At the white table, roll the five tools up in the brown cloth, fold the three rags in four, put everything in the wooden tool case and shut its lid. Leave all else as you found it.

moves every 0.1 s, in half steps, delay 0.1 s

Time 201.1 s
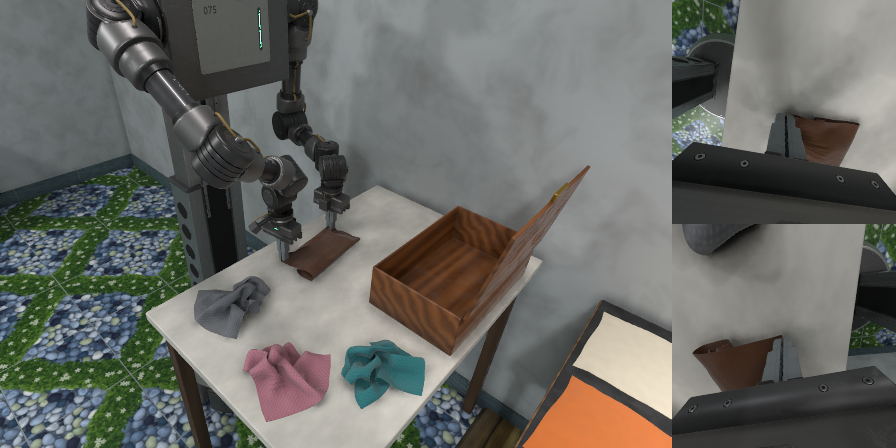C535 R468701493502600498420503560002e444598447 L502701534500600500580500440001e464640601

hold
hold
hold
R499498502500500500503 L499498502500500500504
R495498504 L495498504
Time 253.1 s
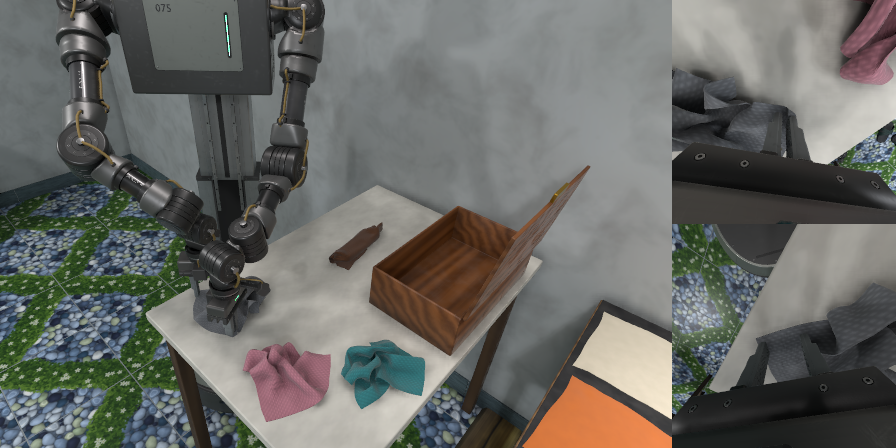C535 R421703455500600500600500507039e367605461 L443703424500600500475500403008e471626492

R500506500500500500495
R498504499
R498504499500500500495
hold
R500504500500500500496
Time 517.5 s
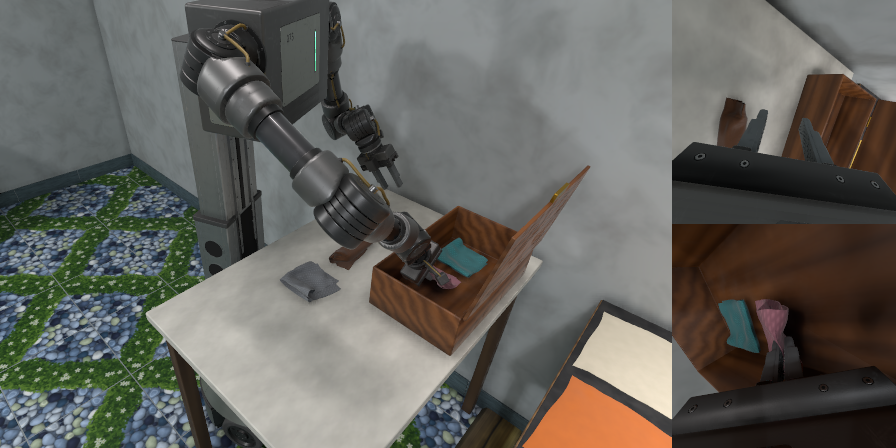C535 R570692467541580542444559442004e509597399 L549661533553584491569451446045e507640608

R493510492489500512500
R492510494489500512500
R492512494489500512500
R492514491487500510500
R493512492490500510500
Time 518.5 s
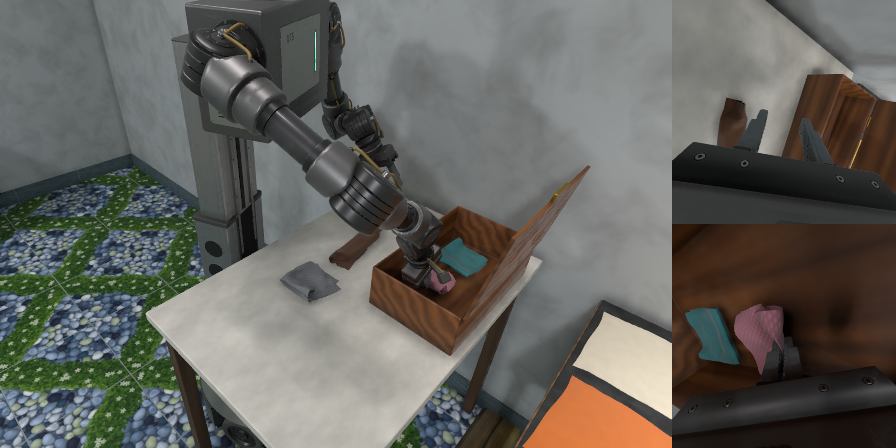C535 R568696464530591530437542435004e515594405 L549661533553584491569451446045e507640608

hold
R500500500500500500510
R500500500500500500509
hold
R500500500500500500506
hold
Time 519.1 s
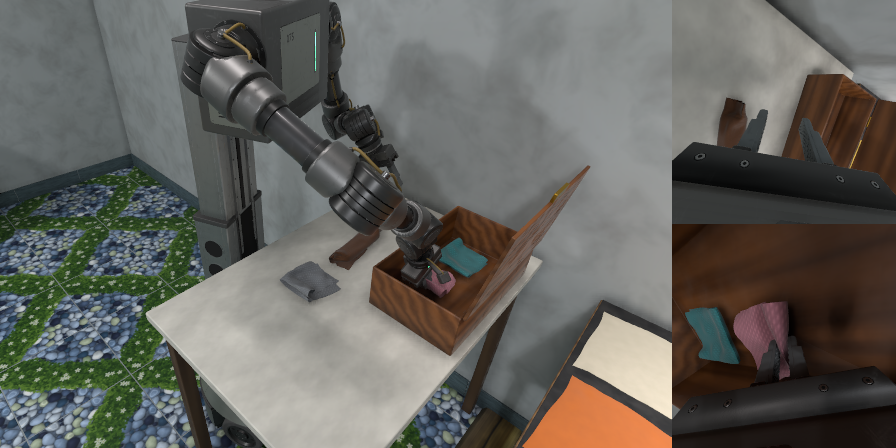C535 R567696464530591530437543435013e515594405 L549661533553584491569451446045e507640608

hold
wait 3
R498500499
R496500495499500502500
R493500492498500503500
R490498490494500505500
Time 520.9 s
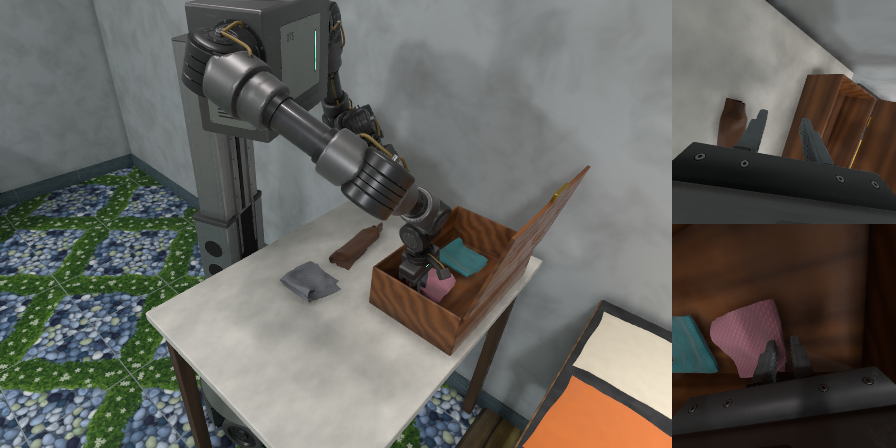C535 R562695457515598516432522430019e520589409 L549661533553584491569451446045e507640609

R490498493492500507500
R496498495495500504500
R498500499
R500500500
hold
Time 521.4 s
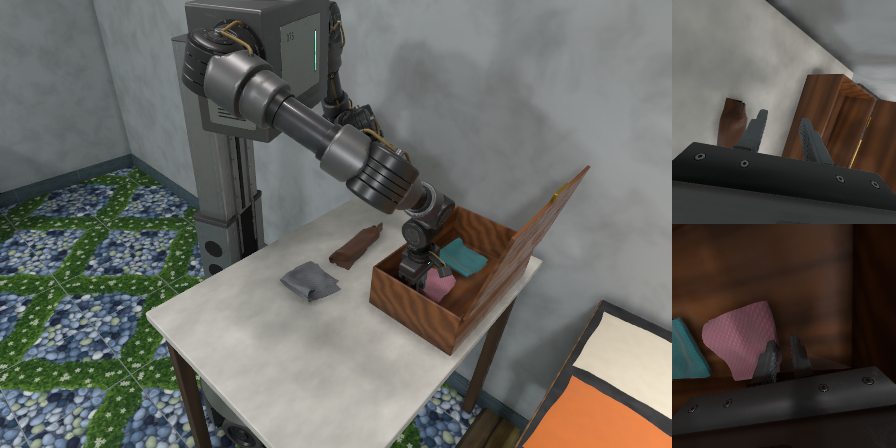C535 R560695456511599511431516429019e522588411 L549661533553584491569451446045e507640609

hold
R497500498496500505500
R492500494494500508500
R490500493490500510500
R489500492489500512500
R491500496489498512500
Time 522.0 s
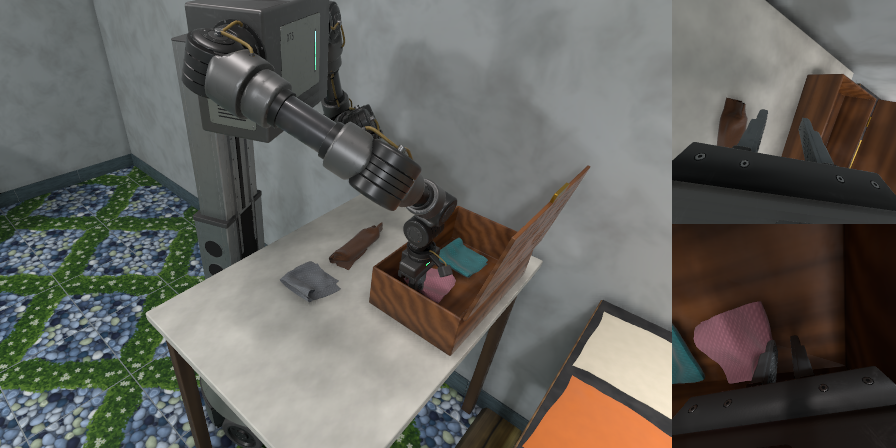C535 R559695455506600506431509428019e523587414 L549661533553584491569451446045e507640609

R494502495491500508500
R495506496494500505500
R497510498
R498516499499500502500
R500518500499500502500
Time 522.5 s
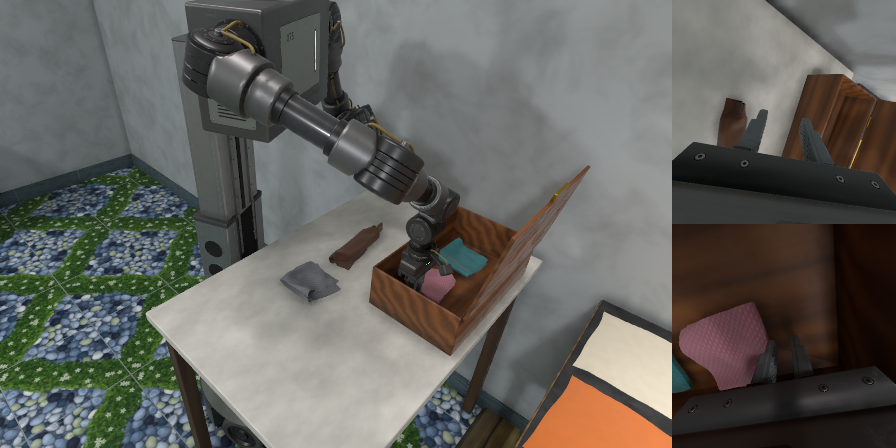C535 R558697454501600501431501428019e525587419 L549661533553584491569451446045e507640609

R500518500
R500514503
R500508503
R502502504
R506500505
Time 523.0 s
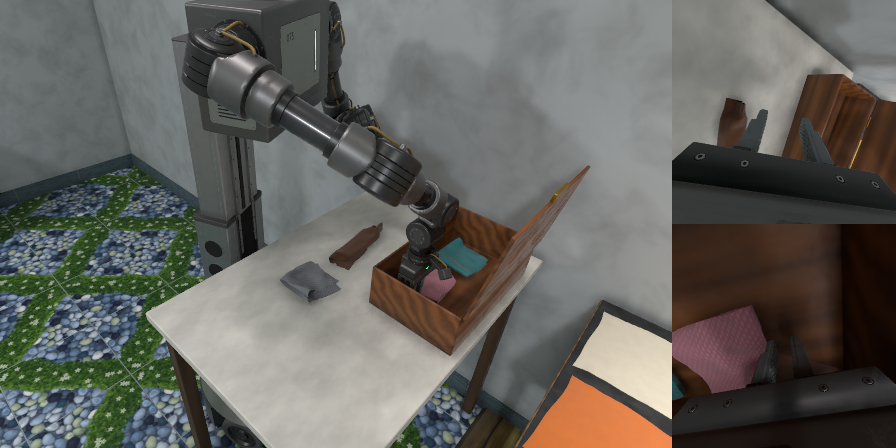C535 R558700455500600500431500428019e525590421 L549661533553584491569451446045e507640609

R510500510
R513500513
R512500514
R513500513
R510500513
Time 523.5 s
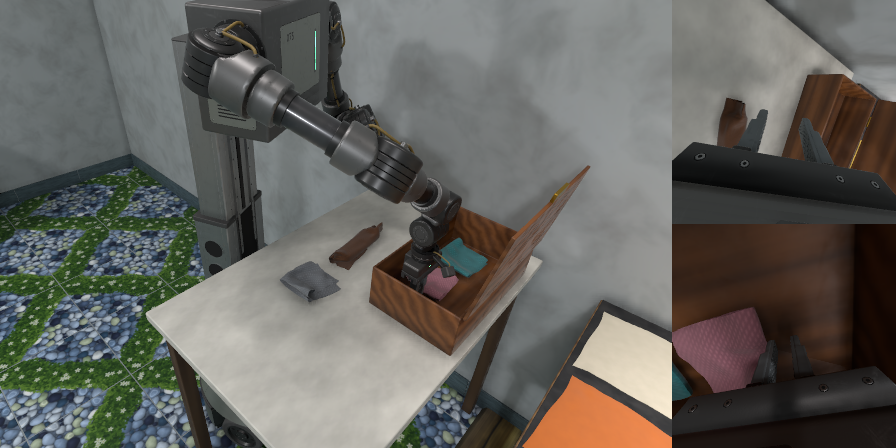C535 R560700457500600500431500428019e526590425 L549661533553584491569451446045e507640609

R508500509
R505500506
hold
hold
R497496498
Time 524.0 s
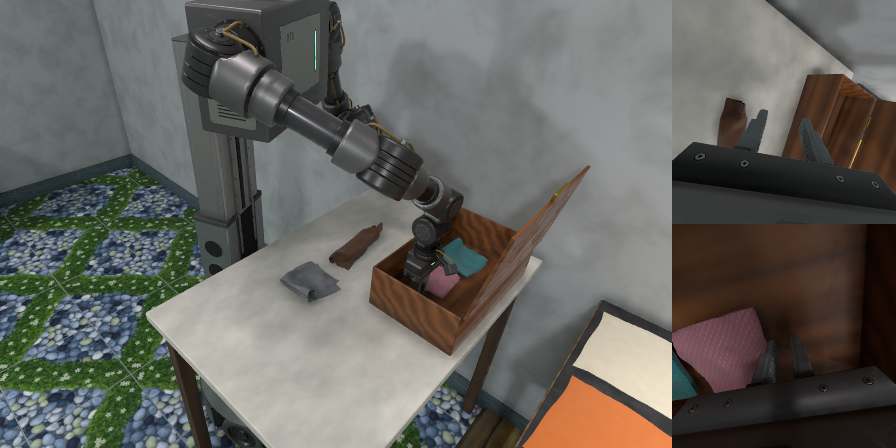C535 R562700459500600500431500428019e527591428 L549661533553584491569451446045e507640609

R493492492
R491484488
R490480490
R493470492
R492460494500502500504
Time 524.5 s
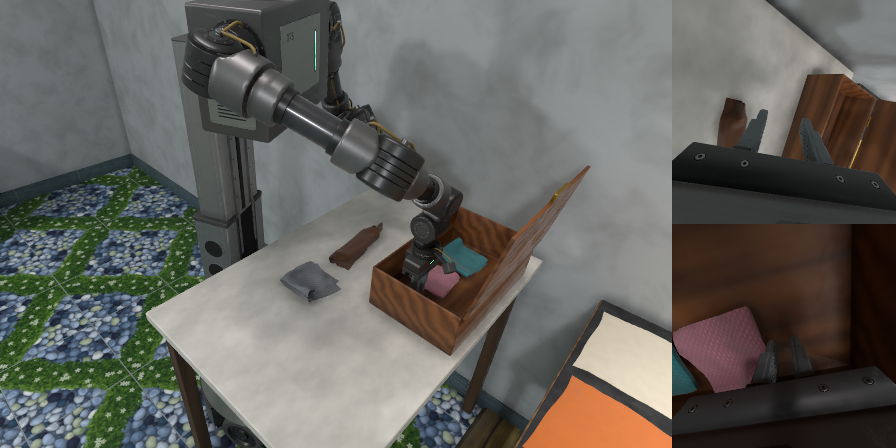C535 R560697457500600500431500428019e527589424 L549661533553584491569451446045e507640609

R492446497498506499500e507460475
R493434500498508499506e510454477
R494424501498510499500e508448476
R494422501498512499500
R494424501498512499500
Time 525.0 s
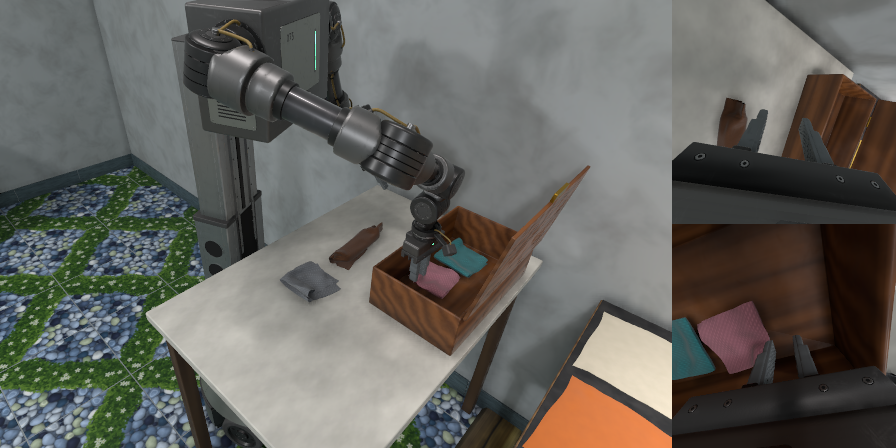C535 R559682457501600499427500432025e528579417 L549661533553584491569451446045e507640609

R494428501498510499505
R494438501498508499500
R497450500498506499500
R497472500
hold
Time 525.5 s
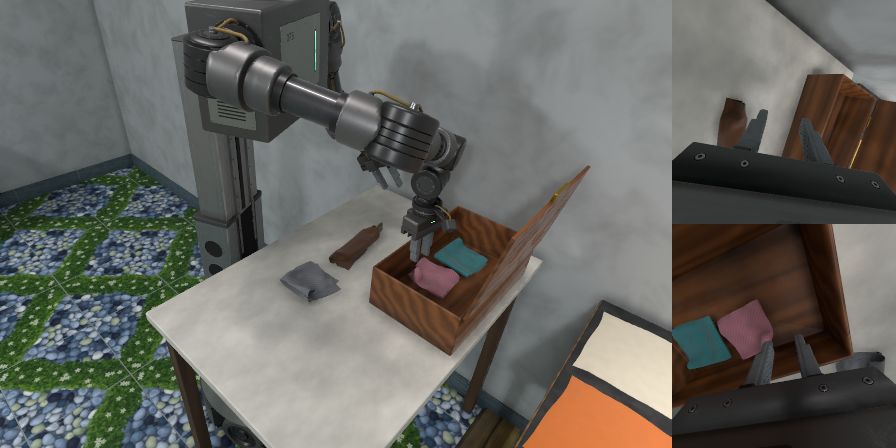C535 R558666457503600498422501438030e528569413 L549661533553584491569451446045e507640609

hold
R500500500
hold
R489498504500506500504
R472496511500514500500
R452494516500522500509
R440494522501528498500
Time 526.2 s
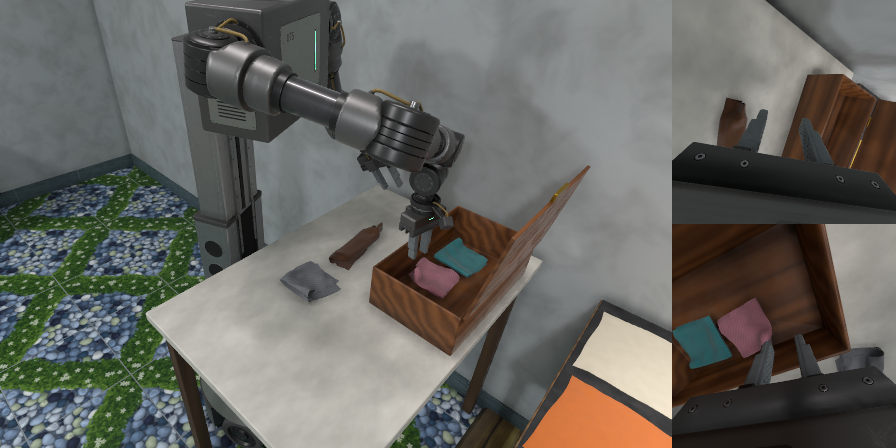C535 R555666458503600497419501441034e528568412 L549661533553584491569451446045e507640609

R435492523500532497504e502496501
R431492525500534497500e507486508
R429492527500536500505e509488514
R431494528500536500500e509494517
R437498527500536500503e510502523
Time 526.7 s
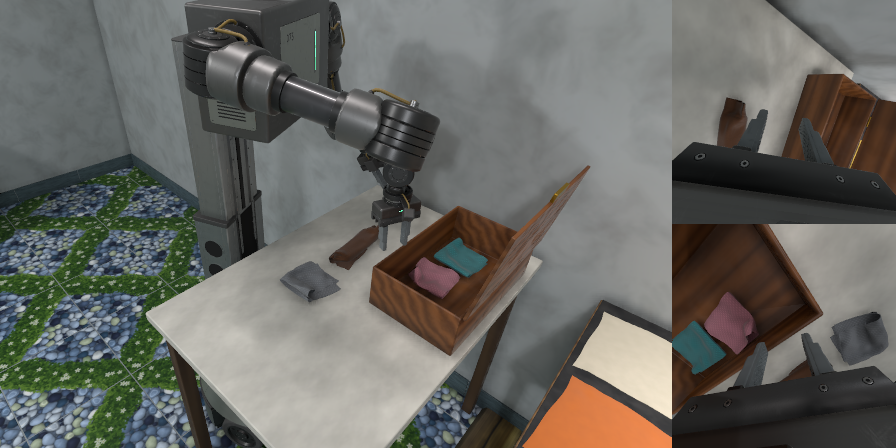C535 R540664463504600497407502465048e528568412 L549661533553584491569451446045e507640608

R443500525501536498500e511502526
R446504524502538501500e511504526
R448510526503538502500e508512526
R448518526503540502504e505524526
R451524525503540502500
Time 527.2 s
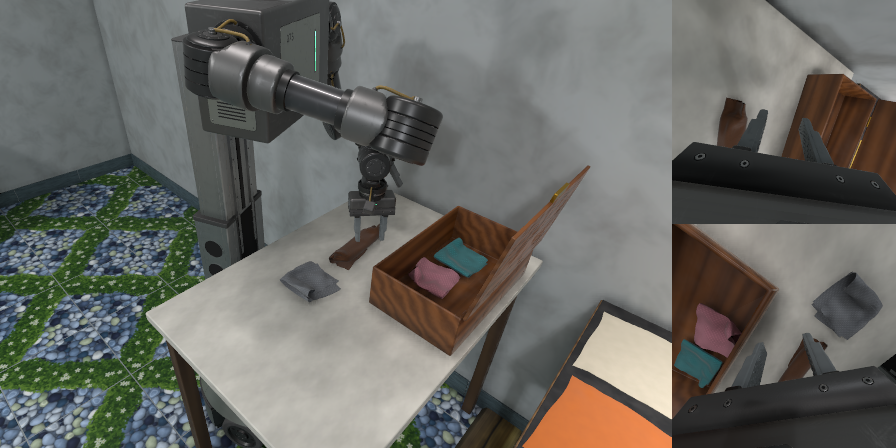C535 R525664470503600497400503495051e531569419 L549661533553584491569451446045e507640608

R452528524503540502500
R453532525503540502500
R456534524503540502505
R462536524503538502500
R466538522502536501500
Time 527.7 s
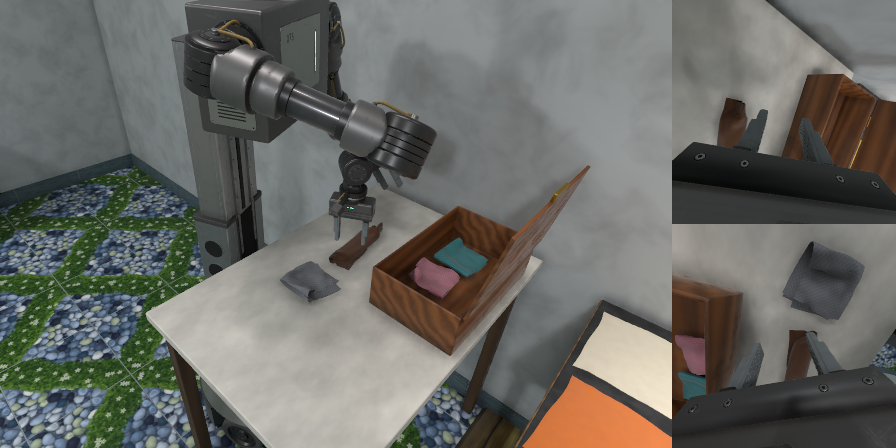C535 R514671476500600499404501529060e531579424 L549661533553584491569451446045e507640608

R470540520502532501500
R474544518502530501500
R478550516500530500500
R479556514500528500500
R482560514500526500500
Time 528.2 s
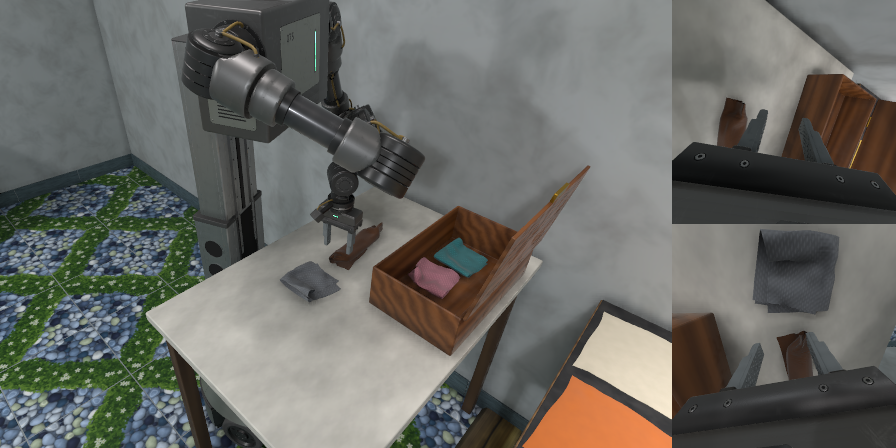C535 R506683481499600500418500557060e526594429 L549661533553584491569451446045e507640608

R483560512500522500500
R484552511501520498500e478540509
R490536507501514498500
hold
hold
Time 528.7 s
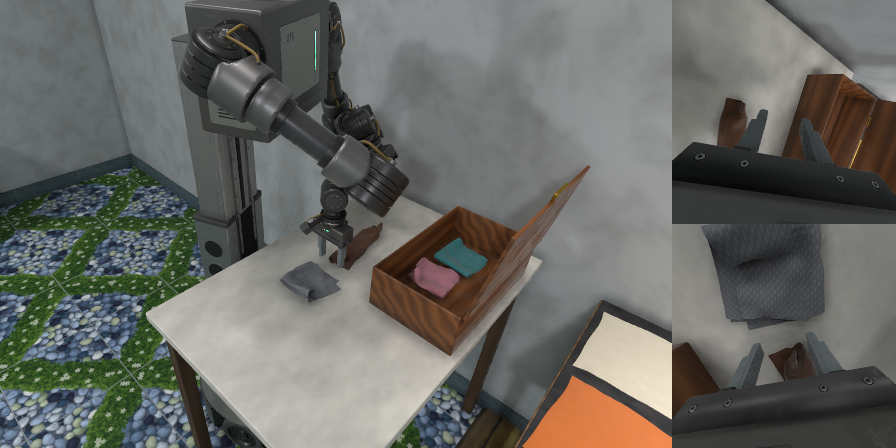C535 R503695484500600500428500569060e522602430 L549661533553584491569451446045e507640608

hold
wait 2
R500512500
R501524498
R501532498498498499500
R501530498
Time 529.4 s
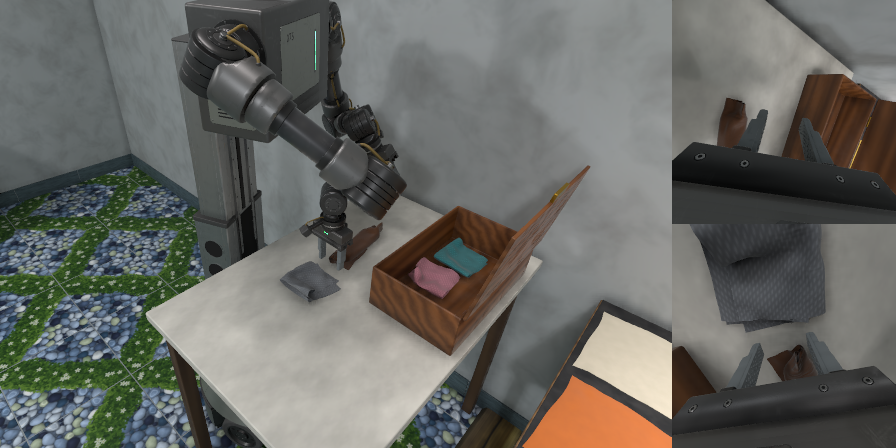C535 R503698484499600500428499570060e521604430 L549661533553584491569451446045e507640608

R498524499
R497516498
R496510495
R492504491
R488502486
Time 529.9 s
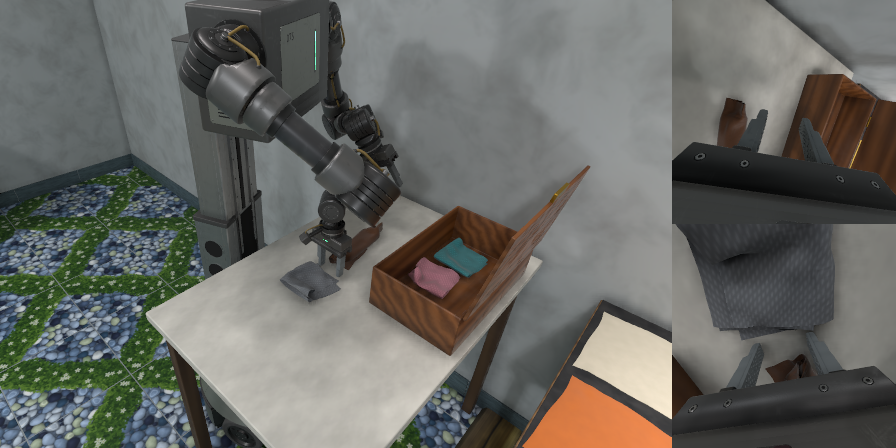C535 R502703483500600500428500569060e518607430 L549661533553584491569451446045e507640608

R482500484
R480500480
R479498479
R478500476e482510471
R475500476e471518465
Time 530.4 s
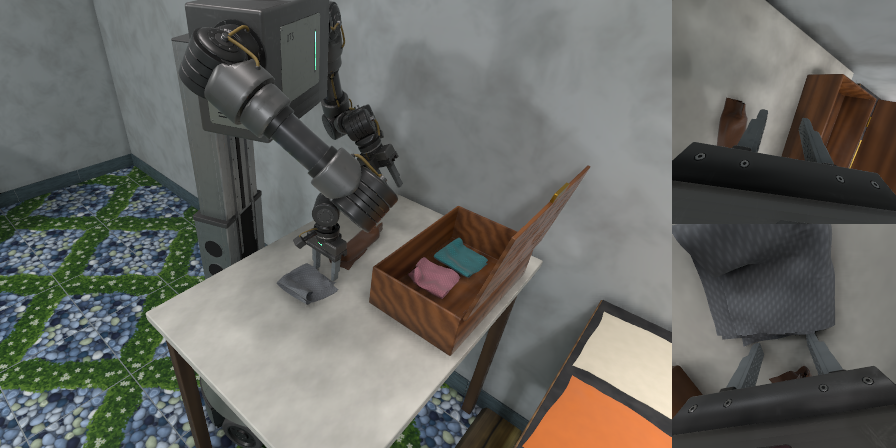C535 R499703479500600500428500569060e516608426 L549661533553584491569451446045e507640608

R475500473
R473500472
R472500471
R473500469
R473500469
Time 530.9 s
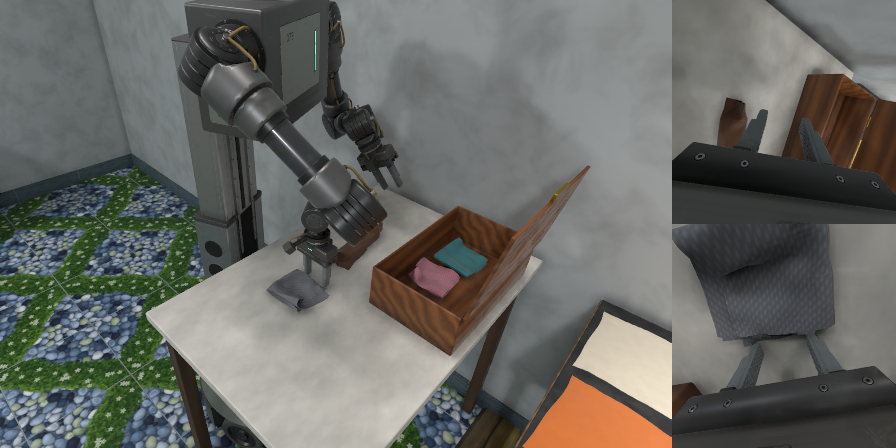C535 R492703473500600500428500569060e511610418 L549661533553584491569451446045e507640609

R470500467e469510459
R468500466e455516453
R467500465
R467500465
R467500465
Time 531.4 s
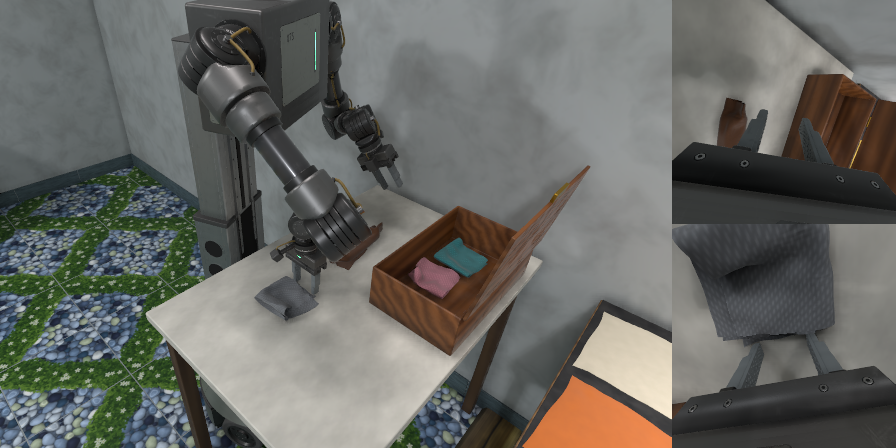C535 R484703464500600500428500569060e501613406 L549661533553584491569451446045e507640609

R467500465
R468500463e452502451
R466500462e437506447
R465500463
R464500462
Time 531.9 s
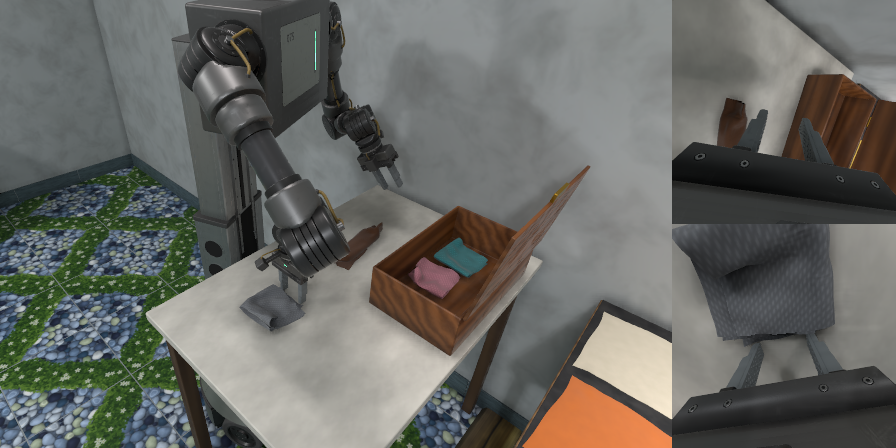C535 R477703456500600500428500569060e492613396 L549661533553584491569451446045e507640608

R466500462
R466500462
R465500463e432486451
R465500463e419488451
R465500463e421484455
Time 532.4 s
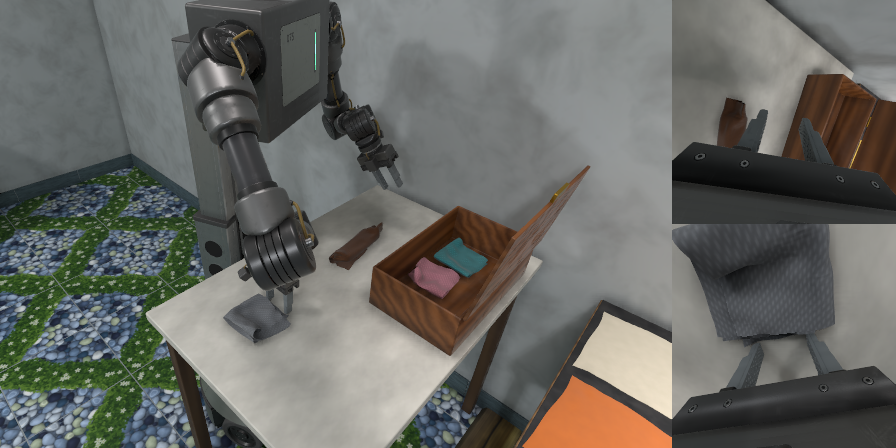C535 R468703447500600500428500569060e477611385 L549661533553584491569451446045e507640608

R468500463
R468498466
R468498466
R468500466
R470500467
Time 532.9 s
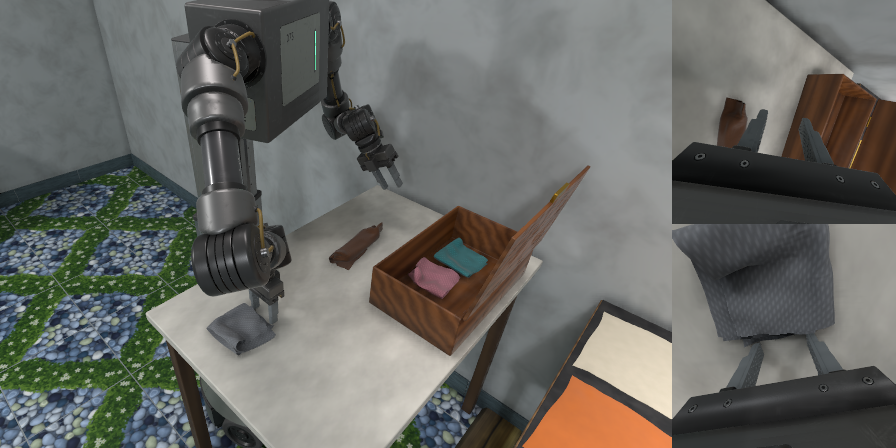C535 R460703438500600500428500569060e461606375 L549661533553584491569451446045e507640609

R471500468e441478478
R470500470e436480481
R473500469e441478482
R473500472
R475500473
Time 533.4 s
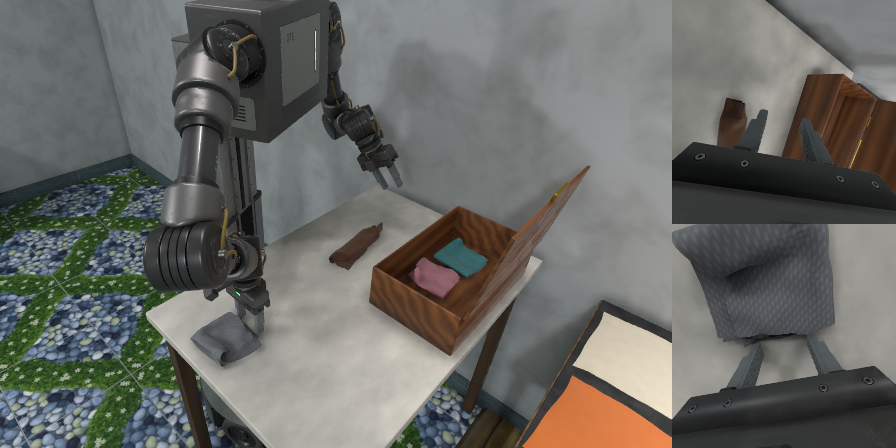C535 R453703430500600500428500569060e446600370 L549661533553584491569451446045e507640608

R477500475
R478498476
R479498479
R482500481
R488500489
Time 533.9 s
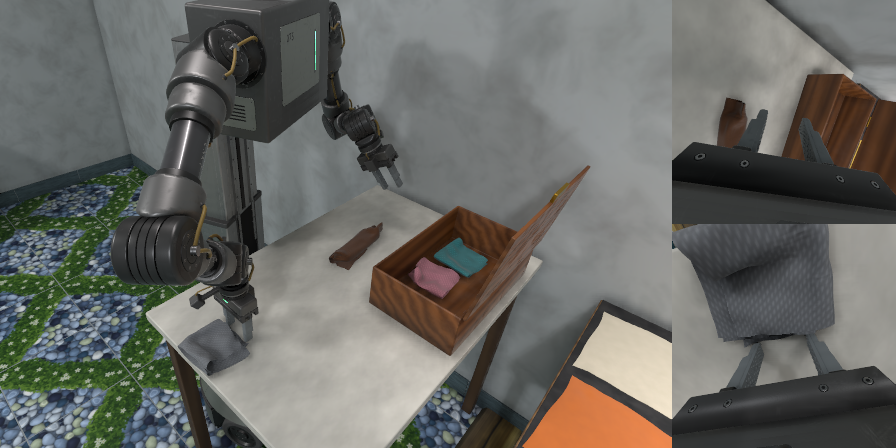C535 R447703424500600500428500569060e438595368 L549661533553584491569451446045e507640608

hold
hold
hold
hold
R495500494
R488500486
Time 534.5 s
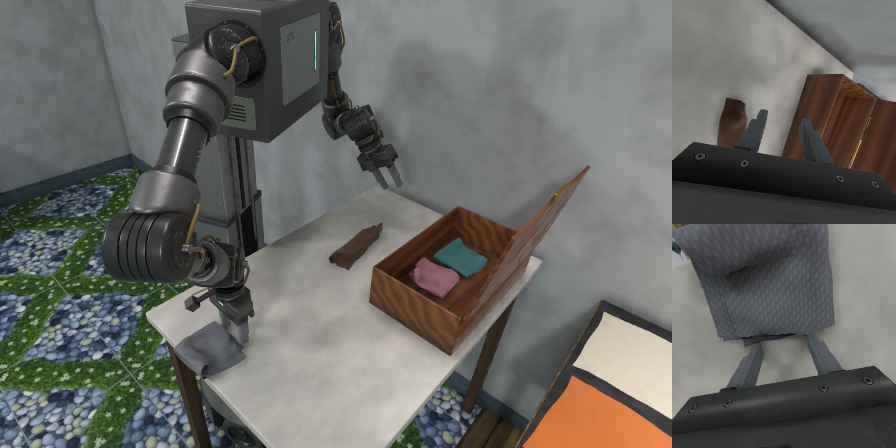C535 R445703422500600500428500569060e437594367 L549661533553584491569451446045e507640608

R482500481
R481502483
R483502482
R488500486
R496492495
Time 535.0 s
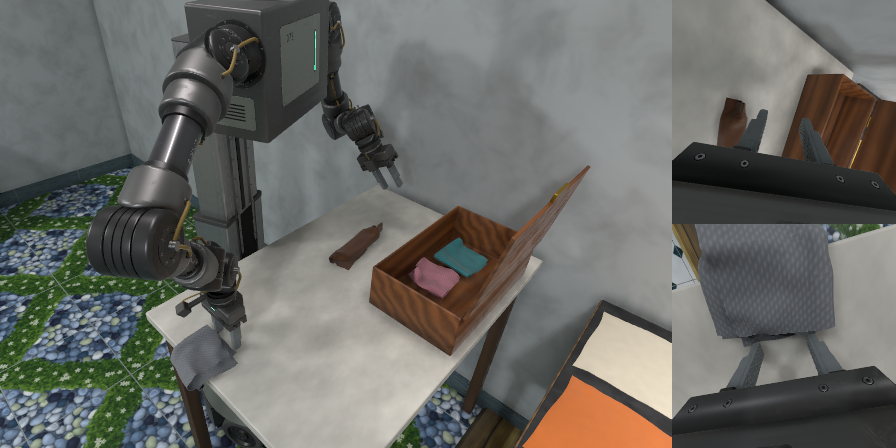C535 R441703418500600500428500569060e432591366 L549661533553584491569451446045e507640608

R502482504500500500503
R506466505501496498500
R505452504504492498504
R501442498506484495500
R500440497509480492500
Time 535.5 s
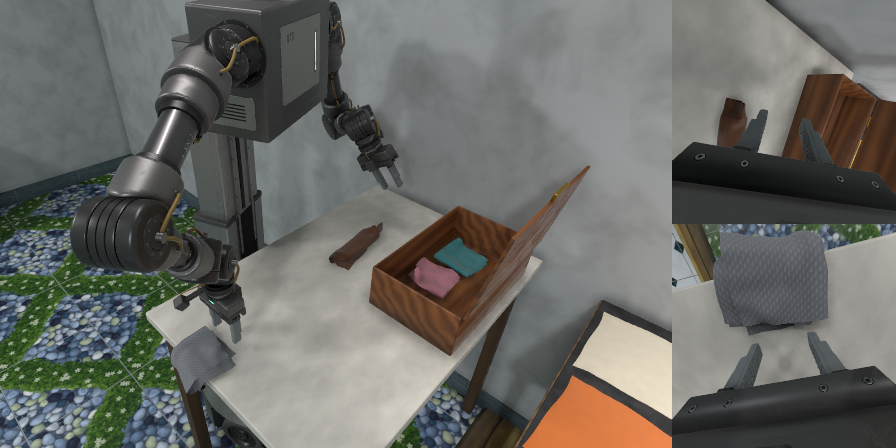C535 R442696418501600501425500566064e430587365 L549661533553584491569451446045e507640608

R498452496507478490500
R496466495508478489500
R492476491508478489500
R488478486508478486503
R483482482507478485500
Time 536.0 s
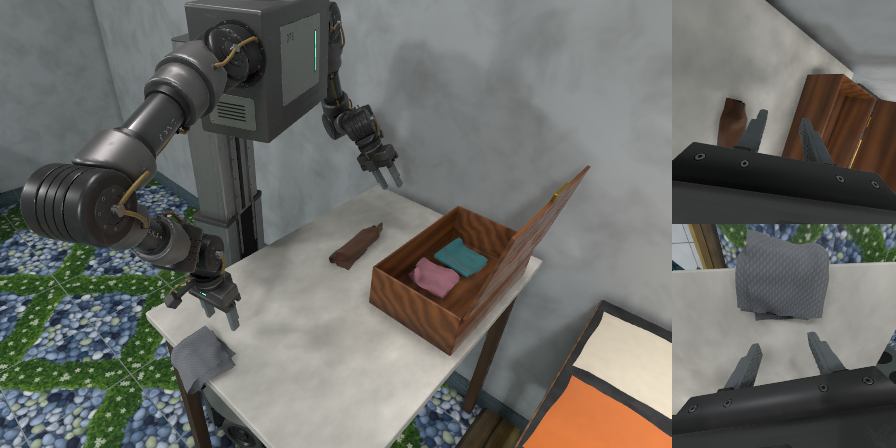C535 R441686417509599509414503551064e420574363 L549661533553584491569451446045e507640608

R479484479508476483500
R475486476506476482500
R475486473506476482500
R475488473505476481500
R473488472505476481503
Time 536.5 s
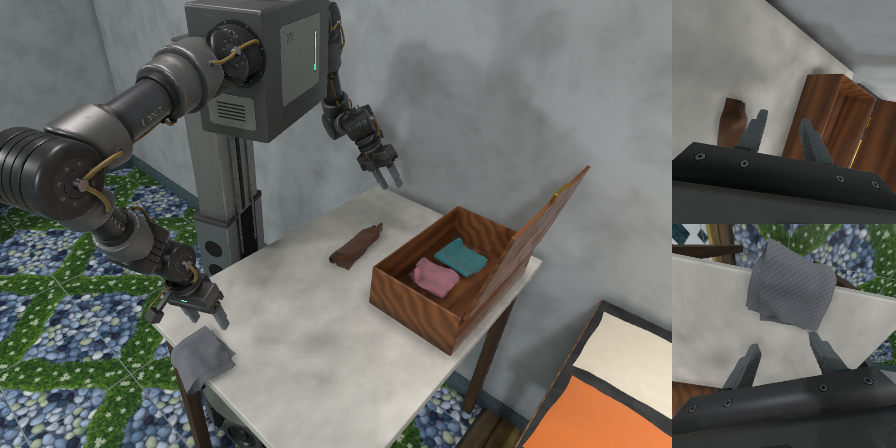C535 R435682411520596517407514533067e412564364 L549661533553584491569451446045e507640608

R473490472505476481500
R474494475505476481500
R477496477503476480500
R479498479502476481500
R483500479500476480500
